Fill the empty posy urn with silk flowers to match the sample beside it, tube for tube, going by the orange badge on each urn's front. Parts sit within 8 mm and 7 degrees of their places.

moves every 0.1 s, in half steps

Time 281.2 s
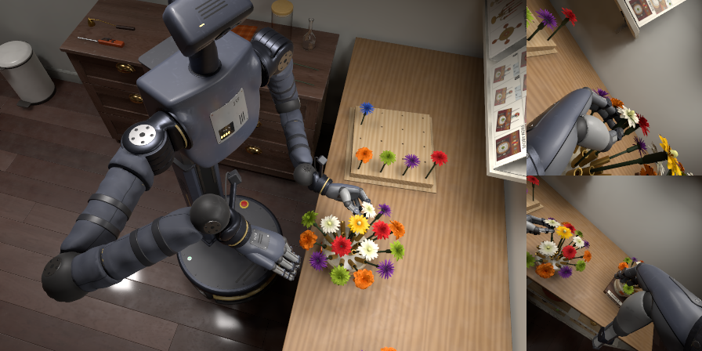C558 R495709324500600500598500480096t515488623i521606624m504606625r487607622l472604602e399686306 L568766378536499407408482465003t515463623i523443625m506446625r490457556l478459551e515767491

L505474507
L507468509
L507464509
L505466507
L503472506500500498500
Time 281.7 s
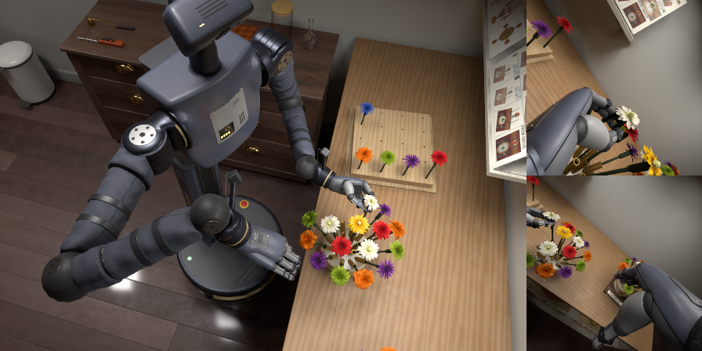C558 R495709324500600500598500480096t515488623i521606624m504606625r487607622l472604602e399686306 L569758380536499407408482465003t514463623i523444624m506445625r490457556l478459551e517766493

L502484504
hold
L500498500
hold
L500500500
L500504498499502506500
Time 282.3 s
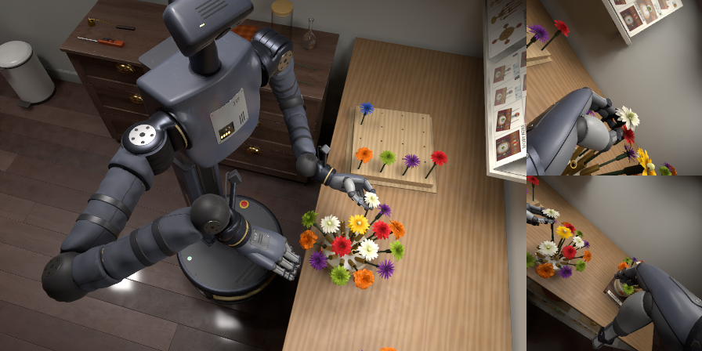C558 R495709324500600500598500480096t515488623i521606624m504606625r487607622l472604602e399686306 L570756381536499407408483464003t514463623i523444624m506445625r490457556l478459551e518766493

L500508498501502510500
L500508498501502512500t501492498m500505498
L498510498501502508500
L498510498
L498512498
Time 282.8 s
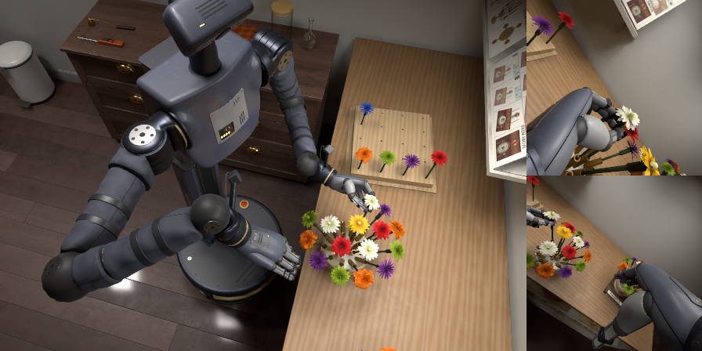C558 R495709324500600500598500480096t515488623i521606624m504606625r487607622l472604602e399686306 L569759380535502406409476466003t514463624i523444624m507445625r490457556l478459551e518766493

L498512498
L496512498
L496512498
L498510496
L498510496
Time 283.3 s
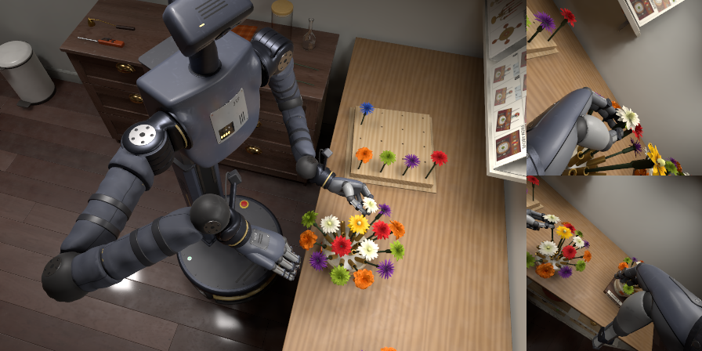C558 R495709324500600500598500480096t515488623i521606624m504606625r487607622l472604602e399686306 L569762379535502406409476466003t514463624i523444624m507445625r490457556l478459551e517766492

L498510498
L496512498t501491497i500503499
L496512498
L498512498
L498510498
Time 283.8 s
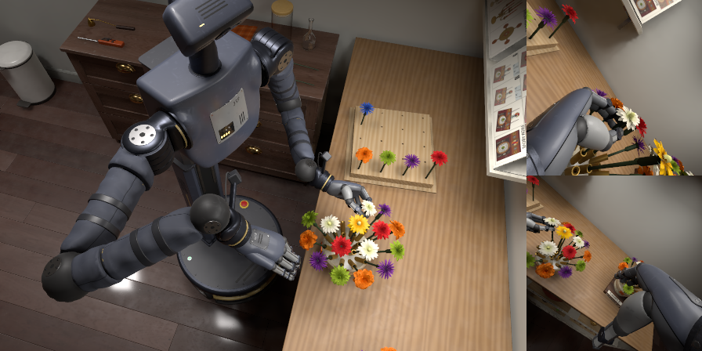C558 R495709324500600500598500480096t515488623i521606624m504606625r487607622l472604602e399686306 L568765378535502406409476466003t515463624i524444624m507445625r490457556l478459551e516767492

L498510498
L498512498
L498512498
hold
L498502500
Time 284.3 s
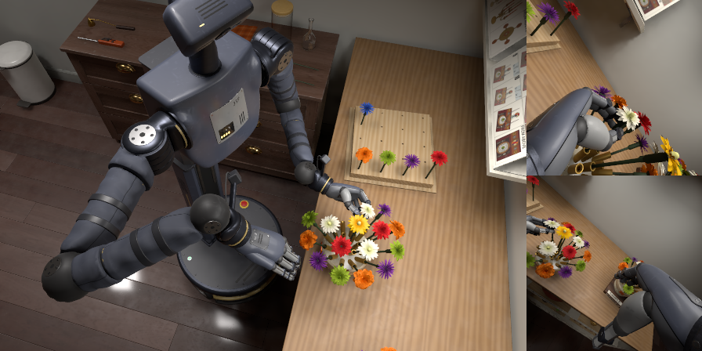C558 R495709324500600500598500480096t515488623i521606624m504606625r487607622l472604602e399686306 L568767378535502406409476466003t515463624i524444624m507445625r490457556l478459551e515767491

Lm499506497
hold
Lt501493498i499503500m499505498
Lt500497499i500501500m500502499
Lt500501500i500499500m501499500
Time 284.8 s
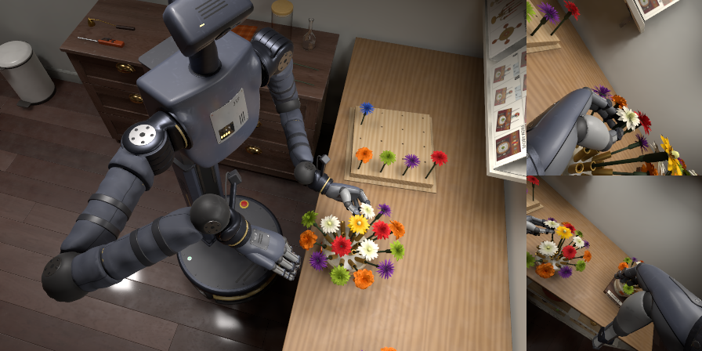C558 R495709324500600500598500480096t515488623i521606624m504606625r487607622l472604602e399686306 L568767378535502406409476466004t515463624i524444625m506445625r490457556l478459551e515767491

Lt500502500i500498499m501498500
Lt500503500i500497500m500497500
Lt500504500i500496500m500496500
Lt500506500i500495500m500492500r500501504l500500502
Li500495500l500501503
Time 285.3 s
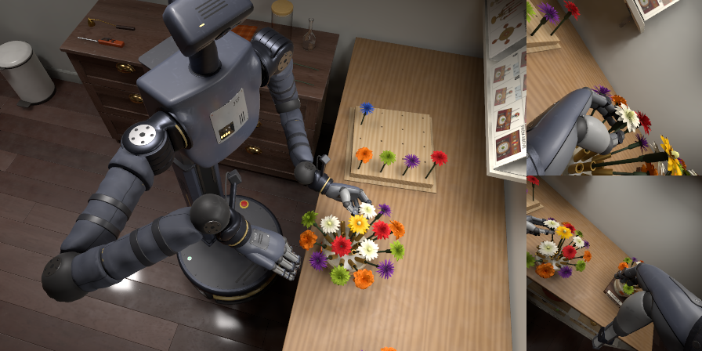C558 R495709324500600500598500480096t515488623i521606624m504606625r487607622l472604602e399686306 L568767378535502406409476466014t515468624i524439624m507439625r490457556l478459551e515767491

Li500496501r500502507l501502506
hold
Lt500503500i500497500m500497500r500500503l500500503
L497502508t500504500i500496500m500497500r500500502l500500502
L494506515502500502500r500500502l500500502
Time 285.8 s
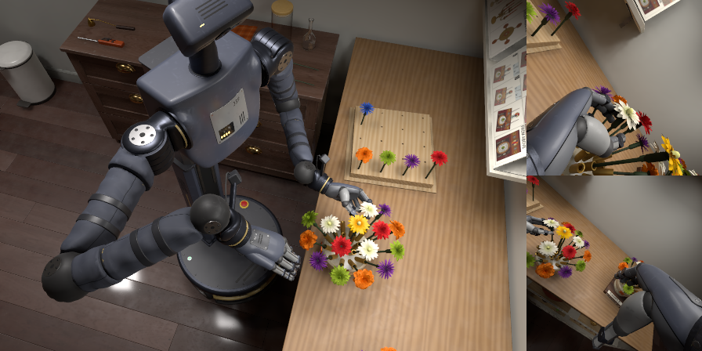C558 R495709324500600500598500480096t515488623i521606624m504606625r487607622l472604602e399686306 L567768379535502406409476466026t515473624i524433625m507433625r490459564l478460558e515767492

L486508531
L481506546504502500500r500500502
L482506552
L486504549502502498500
L503502547501502494500
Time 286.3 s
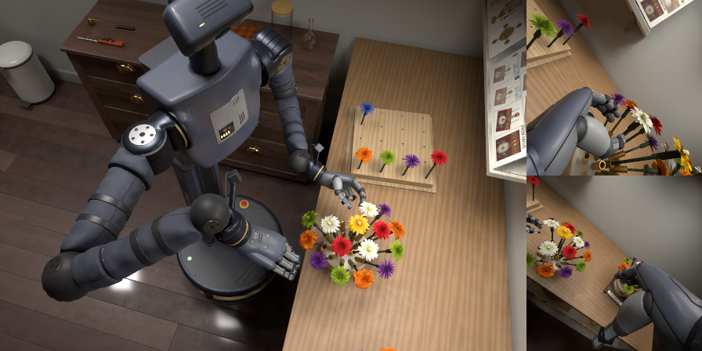C558 R495709324500600500598500480096t515488623i521606624m504606625r487607622l472604602e399686306 L563769391533505406409477467028t515475624i524432625m507432625r490459566l479460559e513763503

L525498547500502486500
L553488548501502478500e537466544
L575480551501504472500e553458544
L594472555501506470500
L604468558503508470500
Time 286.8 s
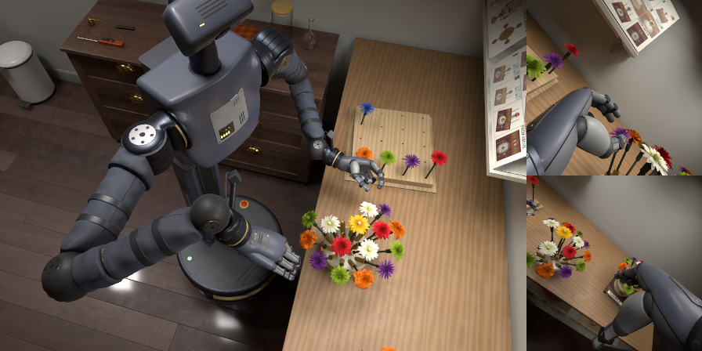C558 R495709324500600500598500480096t515488623i521606624m504606625r487607622l472604602e399686306 L581764404530498404404499470028t515475624i524432625m507432625r490459566l479460559e523753516

L610468561507508473500
L612470561507508477500
L612480561506508481500e564434525
L612492563508506485500
L611500565507506491500
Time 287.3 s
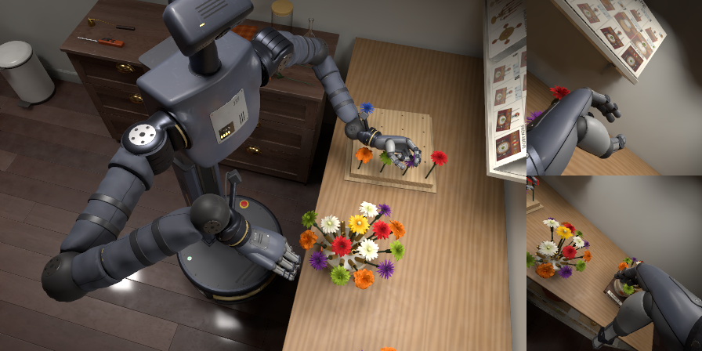C558 R495709324500600500598500480096t515488623i521606624m504606625r487607622l472604602e399686306 L611759421522500402404519479028t515475624i524432625m507432625r490459566l479460559e540736524

L605506566507506495500
L597510569506504499500
L591512571508504501500
L581514570507506505500
L573516567507506509500
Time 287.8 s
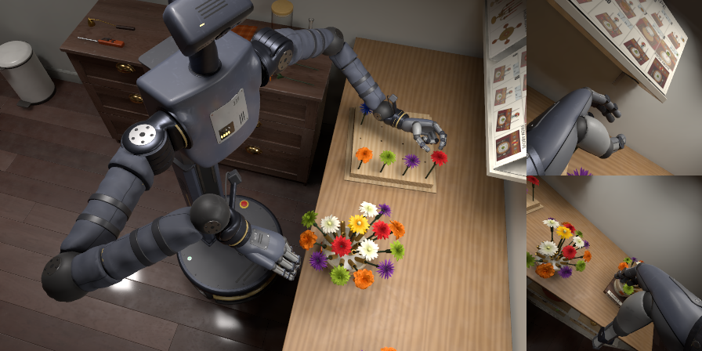C558 R495709324500600500598500480096t515488623i521606624m504606625r487607622l472604602e399686306 L635763439516507401403520486028t515475624i524432625m507432625r490459566l479460559e551725523

L557524561507508513500
L542534555506508517500
L527550545504510517500
L516564534500512516500
L510572521498512514500
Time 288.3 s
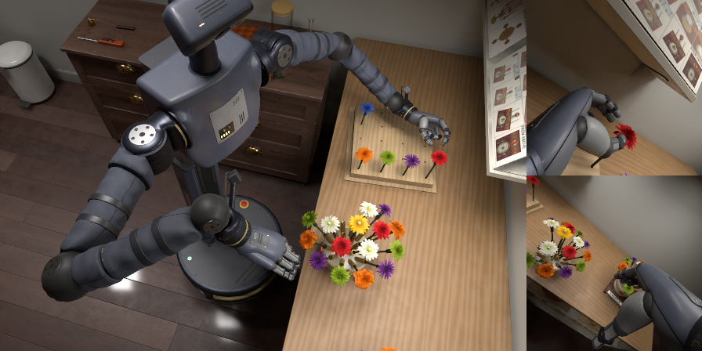C558 R495709324500600500598500480096t515488623i521606624m504606625r487607622l472604602e399686306 L643775452505511401400507496028t515475624i524432625m507432625r490459566l479460559e557725516

L507568513499510510500
L503554508499508508500
L502536504
L502522504500502502500
L500516502
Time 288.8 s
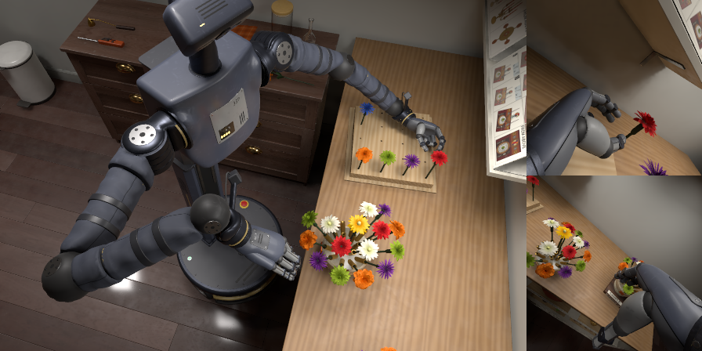C558 R495709324500600500598500480096t515488623i521606624m504606625r487607622l472604602e399686306 L643787453498511401400502502028t515475624i524432625m507432625r490459566l479460559e559735503

hold
hold
L502500502
hold
hold
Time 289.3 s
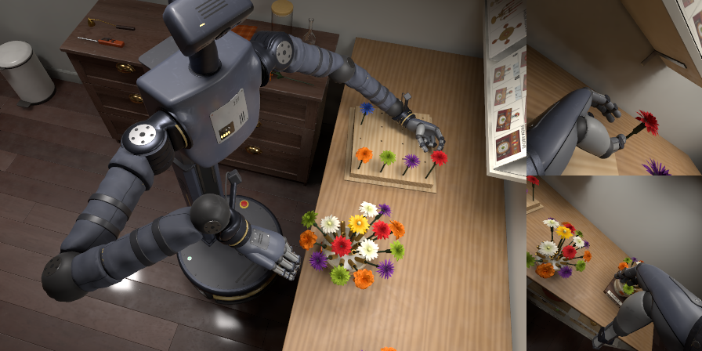C558 R495709324500600500598500480096t515488623i521606624m504606625r487607622l472604602e399686306 L644787453499511401400502502028t515475624i524432625m507432625r490459566l479460559e559736501

L499498488
L499496474
L499494460498502500500
L499494454
L499496452
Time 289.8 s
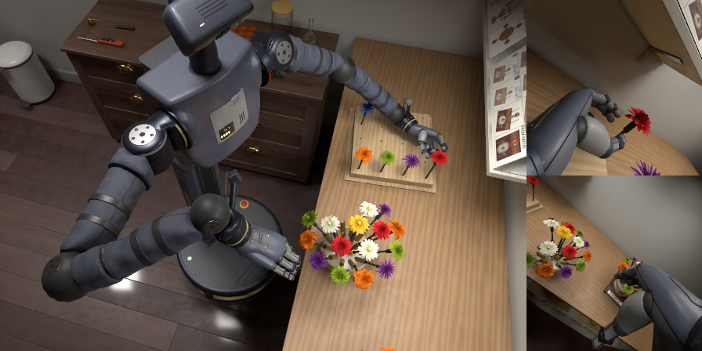C558 R495709324500600500598500480096t515488623i521606624m504606625r487607622l472604602e399686306 L643786446498510401400502503028t515475624i524432625m507432625r490459566l479460559e560735501

L499496458
L499496470
L500494482
hold
hold
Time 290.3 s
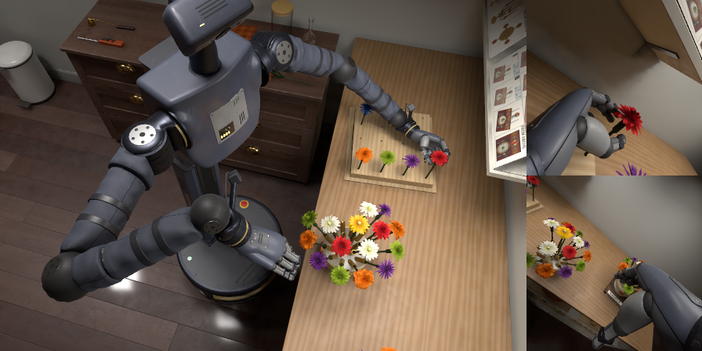C558 R495709324500600500598500480096t515488623i521606624m504606625r487607622l472604602e399686306 L643785439498510401400502502028t515475624i524432625m507432625r490459566l479460559e560735501

hold
Lt500496501i500505500m500505500
hold
Lt500496500i500505500m500505500
Lt500495500i500505500m500505500
Lt500495500i500505500m500505500
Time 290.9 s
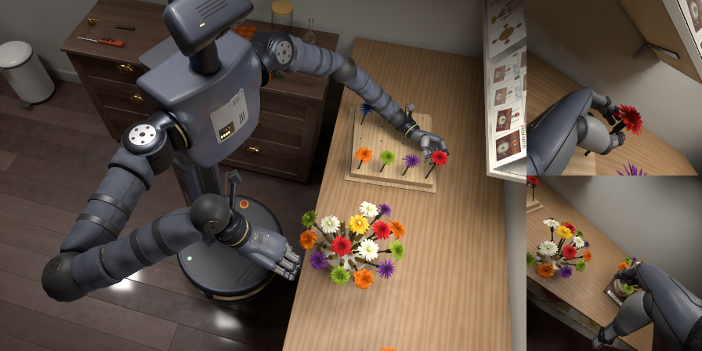C558 R495709324500600500598500480096t515488623i521606624m504606625r487607622l472604602e399686306 L643785439498510401400502502015t515469625i524438625m507439625r490459566l479460559e560735501

Lt500495500i500505500m500505500
Lt500495500i500505500m500505500
Lt500499500i500505500m500505500
Lt500497499i500501499m499501499
Lt501492497i499502498m499502498r500500499
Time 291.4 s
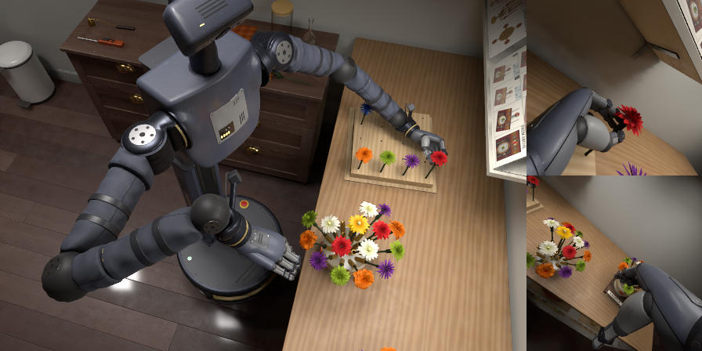C558 R495709324500600500598500480096t515488623i521606624m504606625r487607622l472604602e399686306 L643785439498510401400502502009t515467625i524443626m506443626r490459566l479460559e560735501

Lt501487496i499503498m499503498r500500497l500500497
Lt501487496i499505498m500505498l501500497
Lt501489497i499506499r500500497
Li499506498m500506497r500500497l501499498
Ll500500498
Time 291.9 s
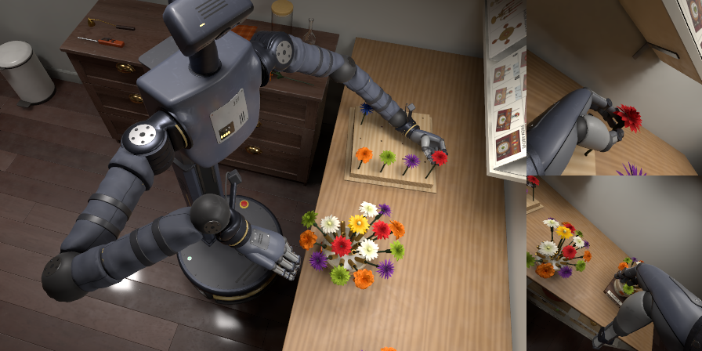C558 R495709324500600500598500480096t515488623i521606624m504606625r487607622l472604602e399686306 L643785439498510401400502502007t515464624i524442625m507443625r490459562l479460555e560735501

Lr500500497l500500498
Lr500500497l500500498
L500496500
L500488500r500499497l500499498
L500476502
